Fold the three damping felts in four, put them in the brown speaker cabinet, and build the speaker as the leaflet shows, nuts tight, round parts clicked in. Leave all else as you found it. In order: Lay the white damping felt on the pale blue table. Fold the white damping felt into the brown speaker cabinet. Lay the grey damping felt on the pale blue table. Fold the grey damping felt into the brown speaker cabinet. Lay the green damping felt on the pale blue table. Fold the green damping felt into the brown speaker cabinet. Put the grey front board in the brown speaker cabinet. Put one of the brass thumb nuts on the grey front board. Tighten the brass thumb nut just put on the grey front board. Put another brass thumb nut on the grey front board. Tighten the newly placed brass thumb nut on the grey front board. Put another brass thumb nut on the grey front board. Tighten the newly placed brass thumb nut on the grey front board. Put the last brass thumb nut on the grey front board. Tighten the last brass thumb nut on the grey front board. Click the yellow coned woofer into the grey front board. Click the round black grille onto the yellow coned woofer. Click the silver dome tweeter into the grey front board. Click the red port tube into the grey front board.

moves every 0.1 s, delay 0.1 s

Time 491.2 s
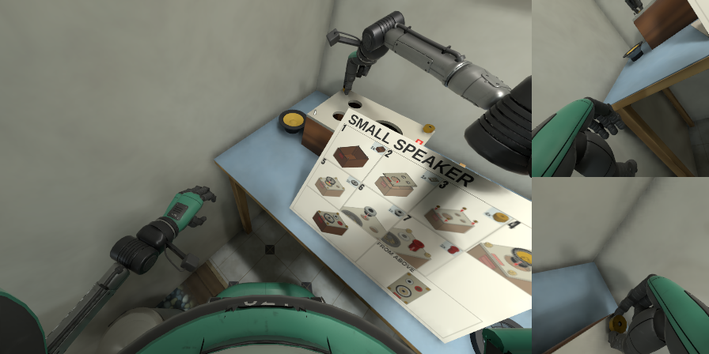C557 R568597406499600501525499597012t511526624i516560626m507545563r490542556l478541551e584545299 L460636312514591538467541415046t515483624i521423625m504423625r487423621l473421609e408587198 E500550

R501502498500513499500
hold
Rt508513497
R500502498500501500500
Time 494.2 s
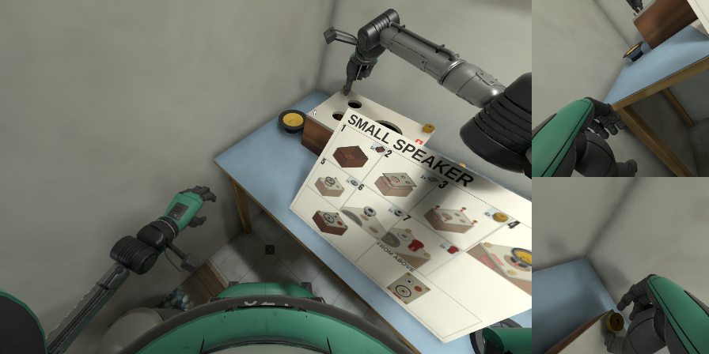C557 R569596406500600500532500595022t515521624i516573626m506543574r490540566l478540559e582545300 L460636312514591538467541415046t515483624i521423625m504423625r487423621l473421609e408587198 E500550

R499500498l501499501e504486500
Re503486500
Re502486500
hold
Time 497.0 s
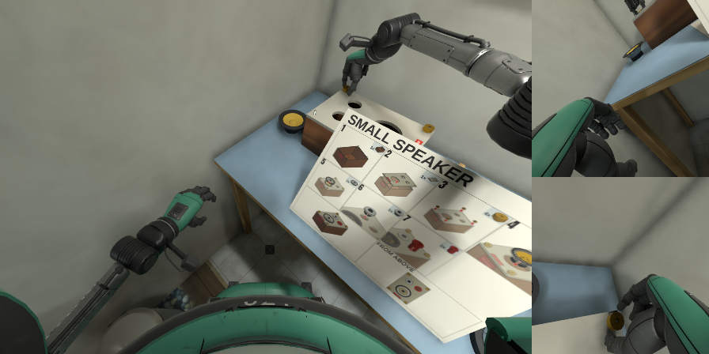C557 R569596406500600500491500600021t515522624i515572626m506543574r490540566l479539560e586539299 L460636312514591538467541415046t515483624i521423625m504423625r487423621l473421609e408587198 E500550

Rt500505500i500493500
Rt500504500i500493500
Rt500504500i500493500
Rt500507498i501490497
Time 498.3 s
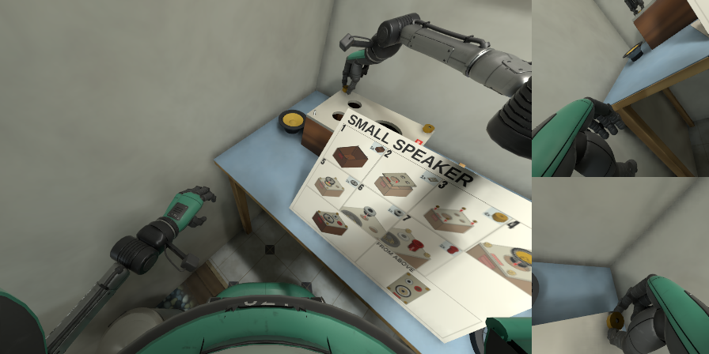C557 R569596406500600500491500600009t514529624i517562626m506544568r490540560l479539554e586539299 L460636312514591538467541415046t515483624i521423625m504423625r487423621l473421609e408587198 E500550

R501499498500503500500t507534485i506467483m500500497l500501498
R501499498500505500500t509538482i508464480r500501498
R500499498500506500500t509539481i507462479m500501498l500501499
R500499498500507500500r500501499l500501499
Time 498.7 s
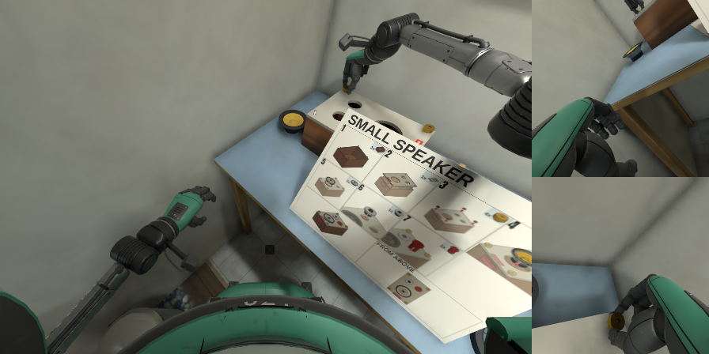C557 R569597406500600500493500600009t513529624i517562625m506544564r490541557l478541552e586539299 L460636312514591538467541415046t515483624i521423625m504423625r487423621l473421609e408587198 E500550

R501499498500507500500i507463479r500501499
R501499498500507500500
R501499498500507499500
R501499498500507499500
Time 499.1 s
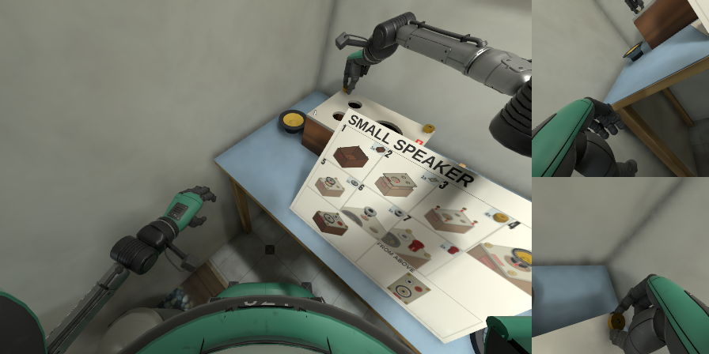C557 R569597405499600500502500600009t511530624i516562625m506545563r490542556l478542551e586538299 L460636312514591538467541415046t515483624i521423625m504423625r487423621l473421609e408587198 E500550

R501499498500505500500t513539481
R501499498500504500500
hold
R501499498500503499500t515539481
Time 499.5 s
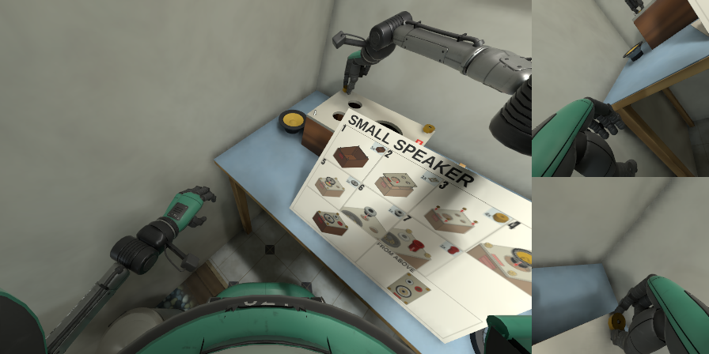C557 R569597405499600500508500600009t510530623i517562625m506545563r490542556l478542551e586538299 L460636312514591538467541415046t515483624i521423625m504423625r487423621l473421609e408587198 E500550

R502499498500503499500
R502499498500503500500
R501499498500503500500
R501499498500504500500
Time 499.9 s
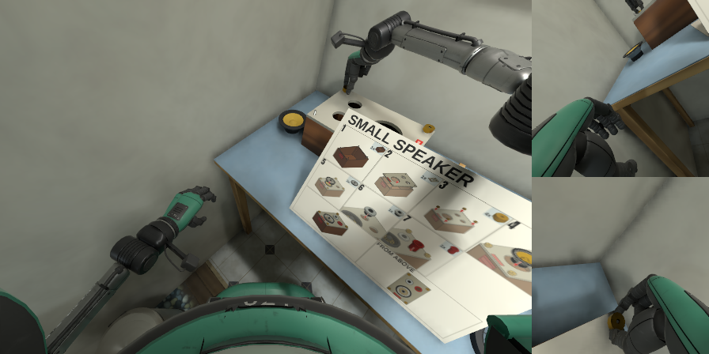C557 R569597406500600500511500599009t512529624i517562625m506545563r490542556l478542551e586538299 L460636312514591538467541415046t515483624i521423625m504423625r487423621l473421609e408587198 E500550

Rt514539480i507463480
R500499498500503499500
R500499498500503499500
R500499498500504500500
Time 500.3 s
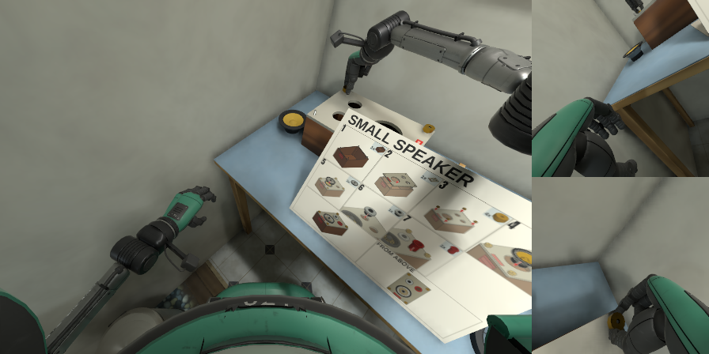C557 R569597405500600500514500599009t513529624i516562625m506545563r490542556l478542551e586537299 L460636312514591538467541415046t515483624i521423625m504423625r487423621l473421609e408587198 E500550

R500499498500505500500
R500499499500506500500e498496501
R500499499500505500500
R500499498500504500500
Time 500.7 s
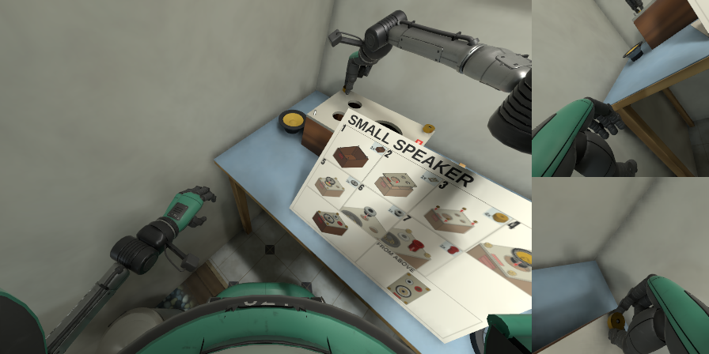C557 R569597405499600500519500598009t513529624i516562625m506545563r490542556l478542551e585537299 L460636312514591538467541415046t515483624i521423625m504423625r487423621l473421609e408587198 E500550

R500499498500503499500
R500499498500503499500t514539480i508464480
R500499498500503500500
R500499499500503500500
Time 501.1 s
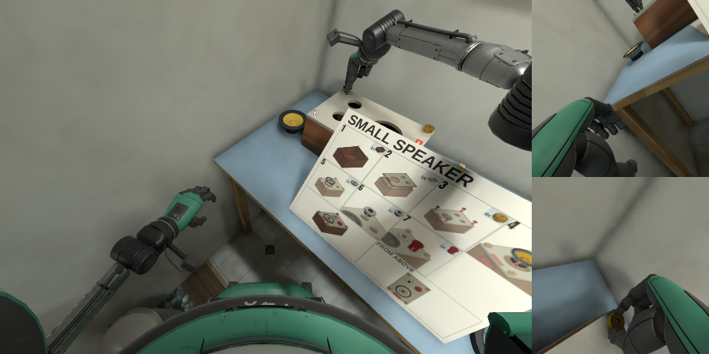C557 R569597405500600500522500597009t515529624i516562625m506545563r490542556l478542551e584536300 L460636312514591538467541415046t515483624i521423625m504423625r487423621l473421609e408587198 E500550

R499500498500500500500
hold
hold
hold
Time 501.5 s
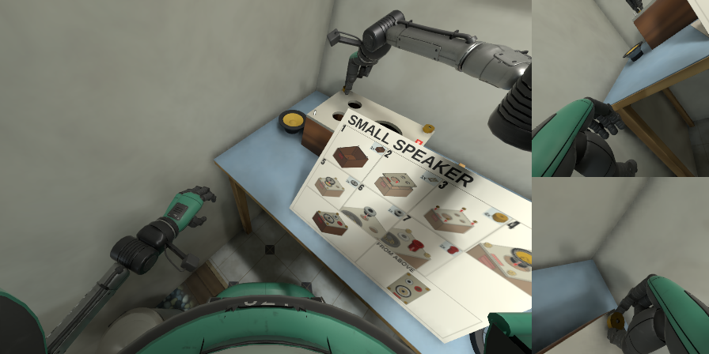C557 R569597406500600500522500598009t515529624i516562625m506545563r490542556l478542551e584536300 L460636312514591538467541415046t515483624i521423625m504423625r487423621l473421609e408587198 E500550

hold
Rt511538481i507466482
Rt506520494i503482494
Rt500499500i499500500
Ri499501500
Rt501498500i500501500
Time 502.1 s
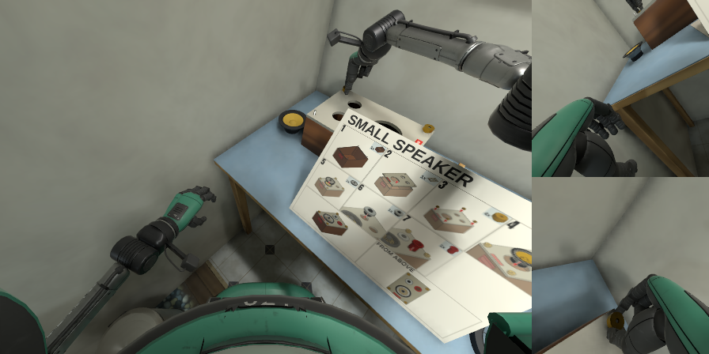C557 R569597405500600500522500597011t515529624i516563626m506545563r490542556l478542551e584536300 L460636312514591538467541415046t515483624i521423625m504423625r487423621l473421609e408587198 E500550

Rt501498500i500501500
Rt501497500i500502500
Rt500492500i500509499m500500502r500498503l500499501
Ri500510499m500499507r500498506l501498505
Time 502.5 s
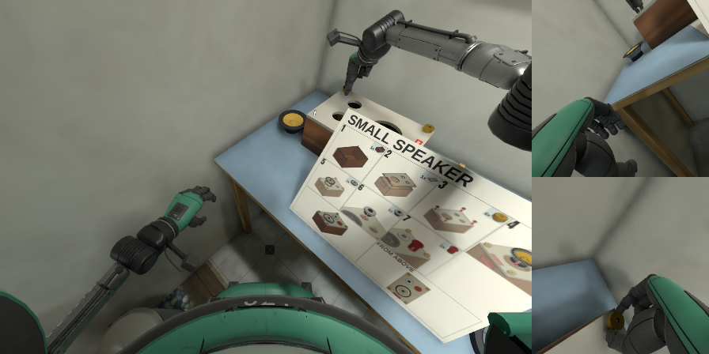C557 R569597405500600500523500597016t516525624i515567626m506545563r490542556l478542551e584536300 L460636312514591538467541415046t515483624i521423625m504423625r487423621l473421609e408587198 E500550

Ri500506500m500500506r500498506l501499504
Rm500500506r500500503l500499503
Rm500500505r500500502l500500502
Rm500499504r500500502
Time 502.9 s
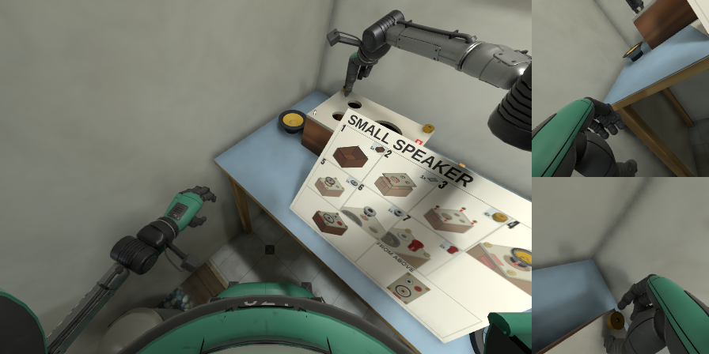C557 R569597405500600500523500597026t515519624i515574626m506544570r490540562l478540556e584536300 L460636312514591538467541415046t515483624i521423625m504423625r487423621l473421609e408587198 E500550

Rt500501500m500499503l500500502
Rr500500502
Rr500500502l500500502
R499496498
R500491498500499500500l501500501
R502485493500497500500
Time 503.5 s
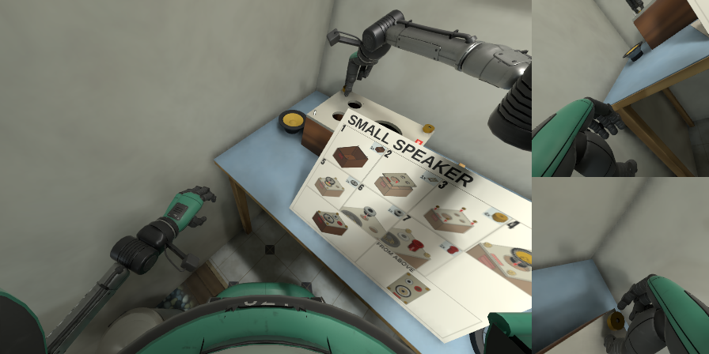C557 R569596405500600500523500597024t516519624i515574626m506543574r490540565l478540559e584536300 L460636312514591538467541415046t515483624i521423625m504423625r487423621l473421609e408587198 E500550

R505482485500495500500
R508480476500493500500
R511482469500490500500
R512485464500489500500
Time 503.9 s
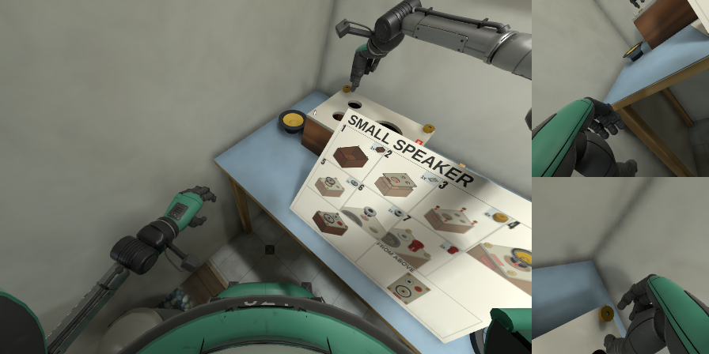C557 R571589400500600500517500599024t516519624i515574626m506543574r490540566l479540559e593532295 L460636312514591538467541415046t515483624i521423625m504423625r487423621l473421609e408587198 E500550

R513486463500488500500e540493467
R515489463500488500500e536494466
R517492464499487500500
R519496463499486500500
